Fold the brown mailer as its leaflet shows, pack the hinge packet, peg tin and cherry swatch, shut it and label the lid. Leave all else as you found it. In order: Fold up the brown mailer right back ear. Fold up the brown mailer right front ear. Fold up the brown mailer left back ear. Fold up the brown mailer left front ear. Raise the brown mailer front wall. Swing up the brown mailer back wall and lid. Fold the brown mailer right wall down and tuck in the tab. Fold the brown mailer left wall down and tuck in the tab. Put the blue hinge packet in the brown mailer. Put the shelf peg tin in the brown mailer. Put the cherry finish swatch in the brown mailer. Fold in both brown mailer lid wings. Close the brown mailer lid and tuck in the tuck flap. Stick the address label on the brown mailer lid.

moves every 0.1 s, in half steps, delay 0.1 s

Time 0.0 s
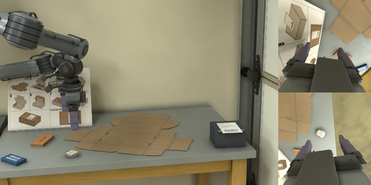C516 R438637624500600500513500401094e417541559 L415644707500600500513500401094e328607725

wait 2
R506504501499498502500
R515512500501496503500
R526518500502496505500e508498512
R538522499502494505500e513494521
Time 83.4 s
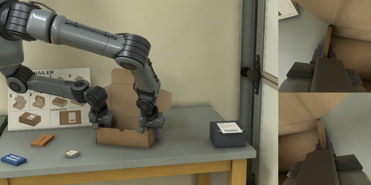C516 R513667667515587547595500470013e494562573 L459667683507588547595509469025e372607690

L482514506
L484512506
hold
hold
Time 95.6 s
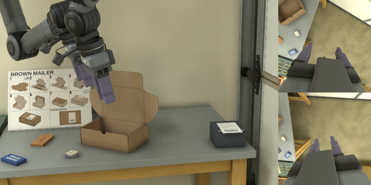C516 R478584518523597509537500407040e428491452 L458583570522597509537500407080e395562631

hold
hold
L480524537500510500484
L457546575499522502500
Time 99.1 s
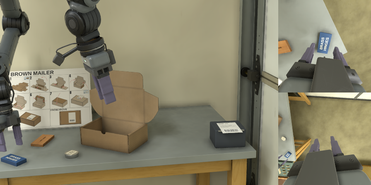C516 R479584518523597509537500407040e428491452 L378660621513599491444500417064e372550695

L500548500e500518474
L500528500
L499512502500500500497
hold
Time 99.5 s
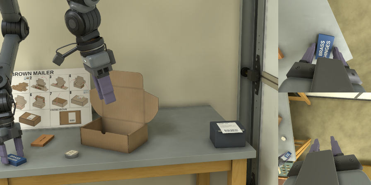C516 R479583519523597509537500407040e428491452 L378669621513599491444500417058e372552691

L500500500
L500500500500500500497
hold
L500500500500500500497
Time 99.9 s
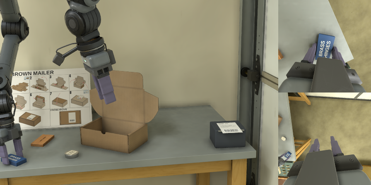C516 R479583519523597509537500407040e428491452 L378669621513599491444500417056e372552691

hold
L501500498500500500497
hold
L500500500500500500497
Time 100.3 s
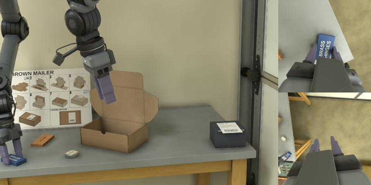C516 R479583519523597509537500407040e428491452 L378669621513599491444500417050e372553691

hold
L500500500500500500497
hold
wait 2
L500450500
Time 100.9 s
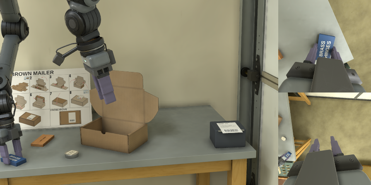C516 R479583519523597509537500407040e428491452 L378669621513599491444500417047e372553691

L502402501500498500500
L513388510502480501500
L529396513500460500500e495464543
L560424521500448500500
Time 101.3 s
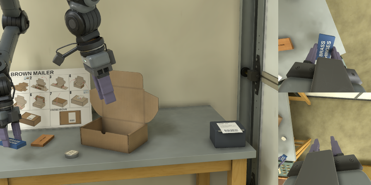C516 R479584519523597509537500407040e428491452 L381647622514599493457499410047e370545701

L592458535500444500500
L607482539500444500500
L609494540500444500500
L612500539501446498500
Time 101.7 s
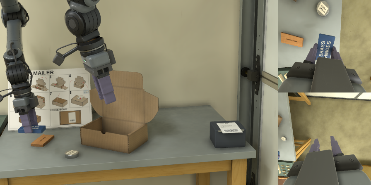C516 R479584519523597509537500407040e428491452 L403641630515599499497499400047e367542704

L611500541501446498500
L611498541500444500500e485536454
L609498540500444500500
L611498541500444500500
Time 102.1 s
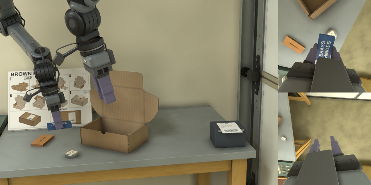C516 R479583519523597509537500407040e428491452 L427641638515599506538500408047e364550694

L606498541500444500500
L608498542500444500500
L611498541503446499500
L609496540503446499500
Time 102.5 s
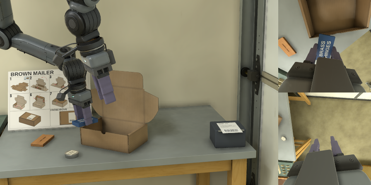C516 R479584519523597509537500407040e428491452 L450641647511599511573500432047e369560676

L611496541500448500500e581518447
L610498538500460500500
L610500538501476498500
L596516534501488498500
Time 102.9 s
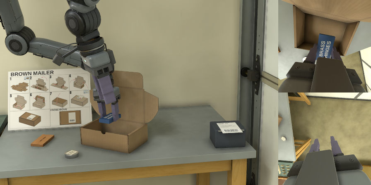C516 R479583519523597509537500407040e428491452 L474641655507599513590500457047e388562667

L581530530
L547522518
L517506507
hold
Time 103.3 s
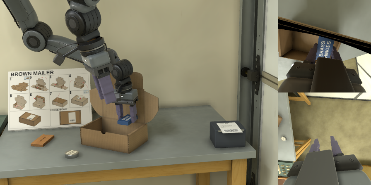C516 R479583519523597509537500407040e428491452 L485646659507599514591500458047e401559667

hold
hold
hold
hold
L501538498
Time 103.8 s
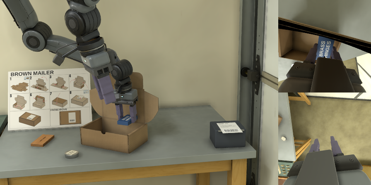C516 R479583519523597509537500407040e428491452 L485646659507599514591500458047e400559667

L501576498
L501590498
L501584498
L500558500
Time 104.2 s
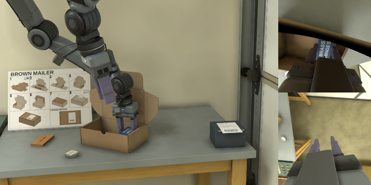C516 R479584519523597509537500407040e428491452 L485664659506599514591500458047e410556662

L500530500500500500509
L501514503
L500506500
L500502500
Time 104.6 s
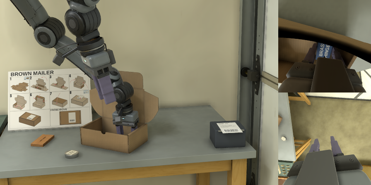C516 R479583519523597509537500407040e428491452 L485668659507599514591500458056e414554659

hold
hold
L501500498
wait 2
L501462498e473508534
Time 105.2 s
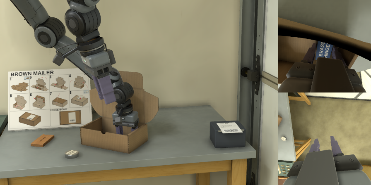C516 R479583519523597509537500407040e428491452 L485668659506599514591500458056e415554658

L499424497e446516555
L493406497
L487400486
L468408473499504502519
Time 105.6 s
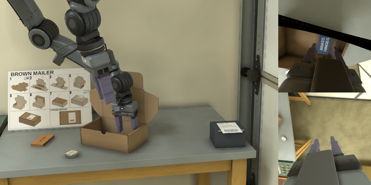C516 R479584519522597509537500407040e428491452 L484652658507599514591500458056e402558667

L436438462499512502500
L408472450497518503500
L396496447496522505500
L396508449496522505500e422506510
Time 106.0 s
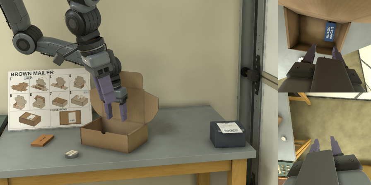C516 R479584519522597509537500407040e428491452 L469641649507599512586500449067e383563667

L394512448494522504500e427498519
L394512448494522504500
L395512447496522505500
L406522451496522505500
